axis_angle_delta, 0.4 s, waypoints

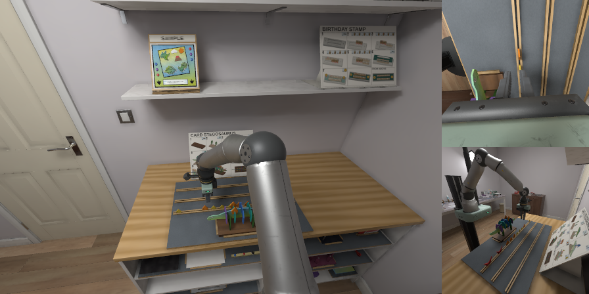R 580 136 942, 0 0 -100, 100 0 0, 15. Base. Camera 21 139 1603, 83 -10 -55, -12 -99 0

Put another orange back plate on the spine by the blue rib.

position: 1.1 1.7 -4.6; rotation: 0.26 -0.90 0.36 0.3
base: 0.0 0.0 0.0
